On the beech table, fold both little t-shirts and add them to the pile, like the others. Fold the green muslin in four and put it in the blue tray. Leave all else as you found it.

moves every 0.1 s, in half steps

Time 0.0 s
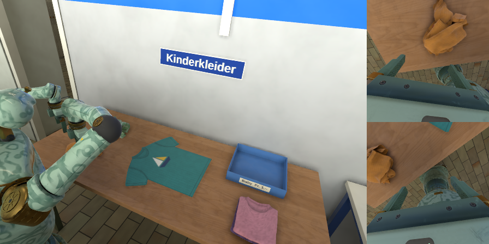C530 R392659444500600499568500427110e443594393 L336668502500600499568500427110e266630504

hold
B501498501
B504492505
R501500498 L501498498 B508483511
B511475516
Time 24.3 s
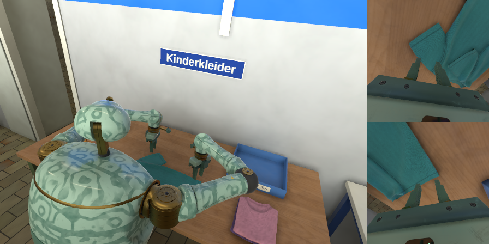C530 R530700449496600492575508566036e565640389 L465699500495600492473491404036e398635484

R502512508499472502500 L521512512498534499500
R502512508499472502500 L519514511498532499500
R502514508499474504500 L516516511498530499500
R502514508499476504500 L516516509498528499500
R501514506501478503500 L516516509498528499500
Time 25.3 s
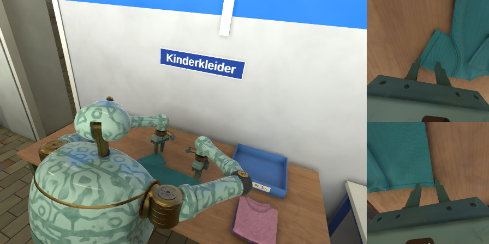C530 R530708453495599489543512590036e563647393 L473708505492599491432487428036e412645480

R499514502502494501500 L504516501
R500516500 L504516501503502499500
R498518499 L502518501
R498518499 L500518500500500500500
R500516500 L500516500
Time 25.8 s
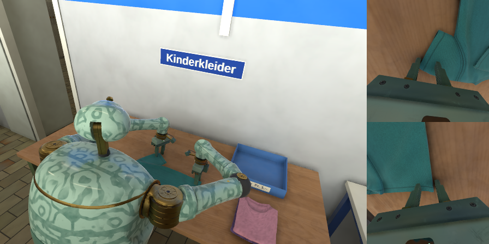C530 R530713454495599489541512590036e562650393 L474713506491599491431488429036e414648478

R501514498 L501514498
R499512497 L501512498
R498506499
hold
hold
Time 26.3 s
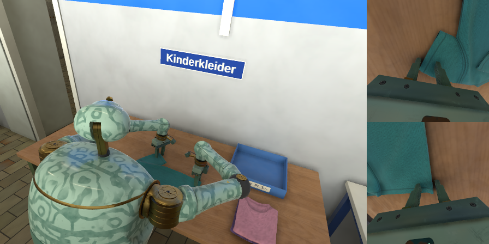C530 R531715453495599489541512590035e562652393 L474714506492599492431488429036e415649478

R498502496499500502492 L496502495500500500492
R496502492 L493502493e487494508
R495502489500500500492 L491502492500500500492
R494502488 L490502490
R496502492497500501492 L493500493499500502492
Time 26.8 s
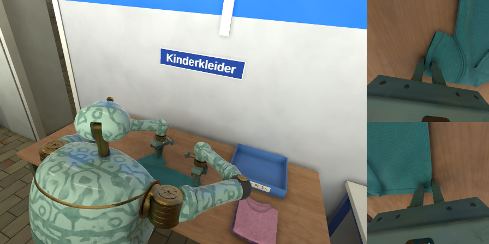C530 R530715452495599489541512590013e563652392 L472715504492599492431489429012e412649480

R498502496497500501500
R499500497500500500494 L498500499500500500495
hold
R500502500500500500497 L500500500500500500497
R500502500 L500500500
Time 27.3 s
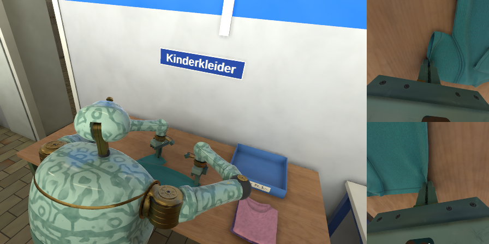C530 R530715452495599489541512590003e563652392 L472715504491599492431488429004e412649480

hold
hold
R499492497503500499500 L498478496499496497500
R499484494504502498500 L494456491501492496500
R496478492504502498500 L490446486502490497500
R494478491504500498500 L490450483502490497500
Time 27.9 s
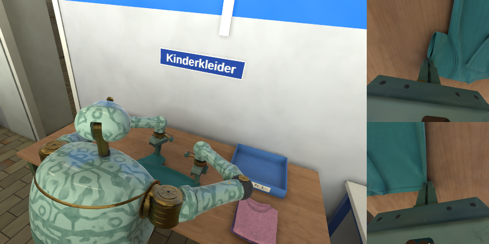C530 R529712451496600491542510590003e564650390 L471707502494600492434490425004e407644482

R496482492507502497500 L489456480501492496500
R496484492507502497500 L488462479501492496500
R495484489507502497500 L485464473505490496500
R495484489508502496500 L481468467505490496500
R495486487508502496500 L479468461505490496500
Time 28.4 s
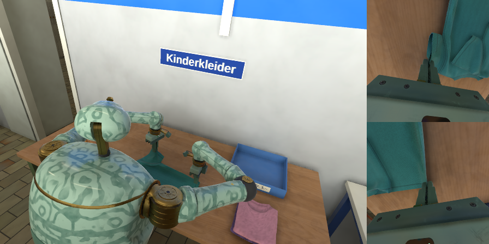C530 R528708449498600497543504590003e566648387 L468698496498600496440496420004e398637484

R493488485508502496500 L476470457507490497500
R491490484508502496500 L474474453507488497500
R491490484509502497500 L474478450507488497500
R491492484509502497500 L473484452507490497500
R493496485508502496500 L474490453506490499500
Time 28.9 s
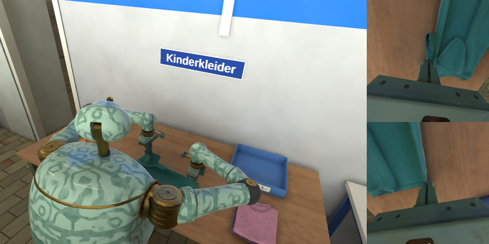C530 R526705444502600506545494589003e568647382 L461691483502600503449504414003e388631485

R491498484507502497500 L476498457506490499500
R493500485509504497500 L477504460505490496500
R493504485509504497500 L478512458505488496500
R490506486508502496500 L479518461505488496500
R492506487508502496500 L480522462504490498500
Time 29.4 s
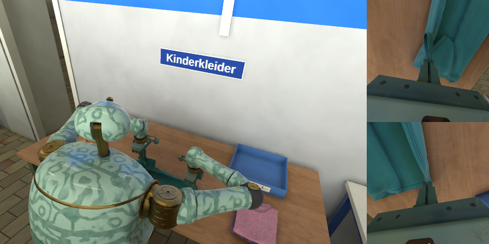C530 R524706441506599514547485587003e569648378 L455693472505599509458510410003e383629485

R493506485509502497500 L479524464504490498500
R493506485509502497500 L481524465504490498500
R492506487508502496500 L483526469502490497500
R492506490507502497500 L485526473502492497500
R494508491507502497500 L487526474502494497500
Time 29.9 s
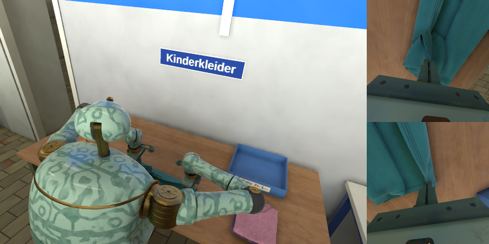C530 R522708438510597521548477585003e569650375 L450700463506599513467514407003e382631485

R495510489507502497500 L488528475504494498500
R495510489508502498500 L487530476504494498500
R494510491509500497500 L488530479501494498500
R495510494507500497500 L490528483501494498500
R498506496 L495518489
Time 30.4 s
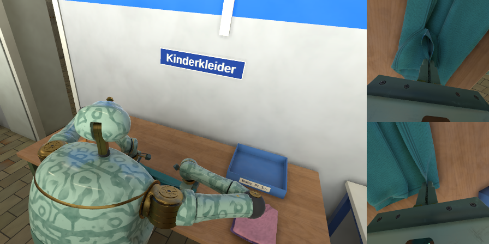C530 R521711435512595528548470582003e569652373 L447708457507599516472517405003e384636485

L499506497
hold
hold
hold
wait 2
R498500499494500501532 L498500499497500501531
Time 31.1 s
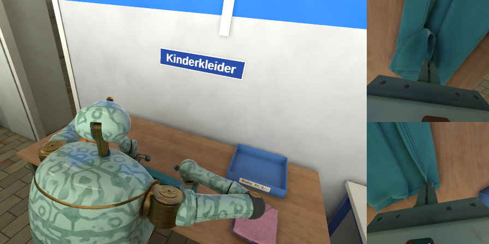C530 R521711435512596527548471582003e569653372 L447709457507599516473517405003e384636485

R498498499489500505500 L499500497496500502500
R499496497485500507500 L499500497493500503500
R498494496485500507500 L499498494493500503500
R494494491484500506500 L490496486493500503500
R490494483484500506500 L486494478492500504500
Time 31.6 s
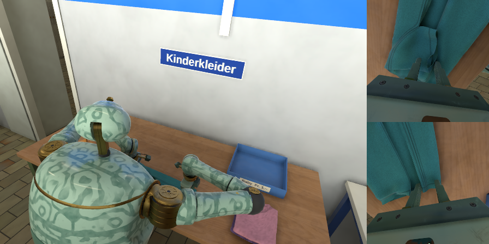C530 R520710434506599514550485586035e569650375 L446709455504599510472510404034e383636485

R487492476485500507500 L484492474491500503500
R487488474488502506500 L487490476492502504500
R487480476491506506500 L495480487494506505500
R489470480494512505500 L505470496495512504500
R491458484496520502500 L513458502496518502500
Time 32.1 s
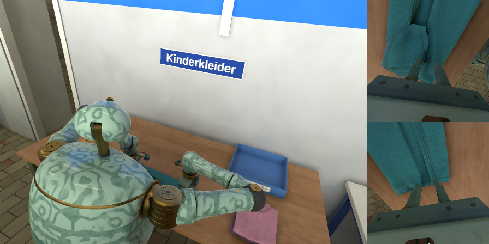C530 R517705428501600505556495583035e570647375 L445703451501600503466503406034e383633485

R491452484497526501500 L518452503496526502500
R490456486498530503500 L522456503496530502500
R492466487498530503500 L525464505496530502500
R490476490499530502500 L528474509496530502500
R487484494499528502500 L529484511496530502500
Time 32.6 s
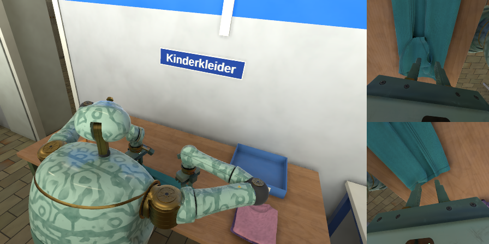C530 R515695425501600503577497564035e570639376 L451694453499600499441499419034e387628485

R485488497499530504500 L534488514499532502500
R482490497501530506500 L539490517499532502500
R478490500502532504500 L542490520499532502500
R474490502502532504500 L545492524500534500500
R472492505501532506500 L546492525500534500500
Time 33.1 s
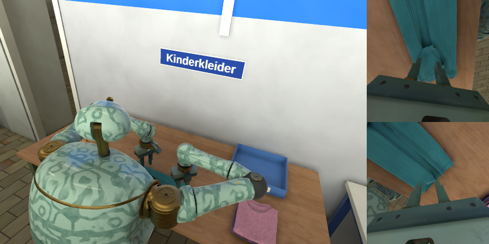C530 R509693425499600504592499539035e569636379 L463691459497600498419497441034e395630484

R472492505501532506500 L547492523500534500500
R471492507502532504500 L548492521502534501500
R471494507502532504500 L547494520502536501500
R471496507502530504500 L546496517499534502500
R473496508502528504500 L544496514499532502500
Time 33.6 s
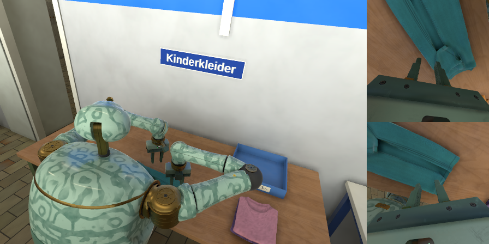C530 R501691427497600506599502510035e566632386 L476690465495600498405494470034e407633482

R473496508501526506500 L539498507500532500500
R475498507501524506500 L536498501500530500500
R478498507502522504500 L534498497500528500500
R480500508501522503500 L532500493500528500500
R481502506499520504500 L529502493499526502500
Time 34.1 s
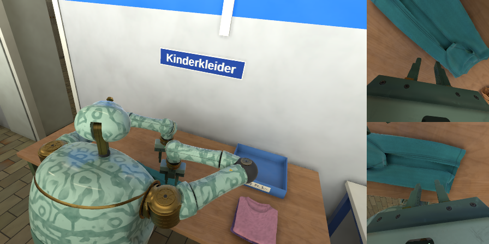C530 R495691429496600508599505488035e563630392 L485690465493600498400493498034e417635478

R481502506499518504500 L529504493499526502500
R481502506501518503500 L530504492499526502500
R480502508501518503500 L528504491499524502500
R480504508501518503500 L528506491499524502500
R483506507499516504500 L530508489499524502500
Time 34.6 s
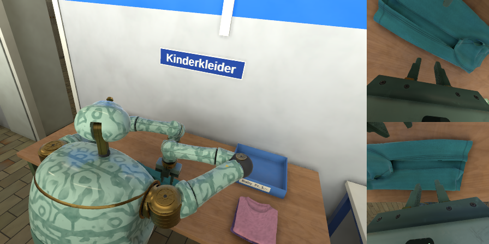C530 R490692431494599508595508471035e560629398 L493691463490599498403491522034e426638473

R484506506499514504500 L528510488500524500500
R484506506501514503500 L528510488500522500500
R481508506501512503500 L527512489499522502500
R484508506501510503500 L524510490499520502500
R491506503501506503500 L516506491500512500500
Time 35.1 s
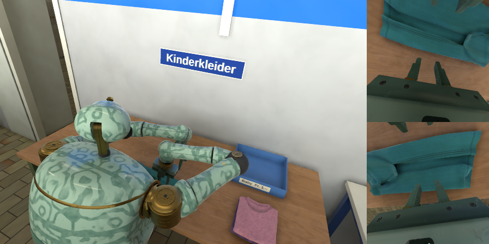C530 R486695433493599509591510460035e558630402 L500694460488599499409490541034e435642467

L505502496
hold
L498498499500500500500
hold
hold
B500499500
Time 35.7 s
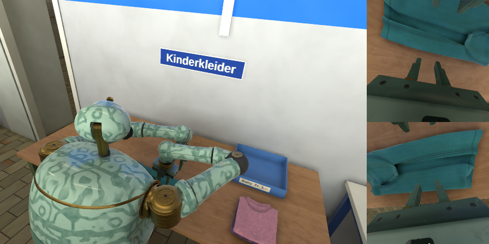C530 R486695433492599509591511460035e558631402 L501695460488599499410489541034e435642466

B498494501
L500500500 B494485502
B490474502
B487466502
B486461503
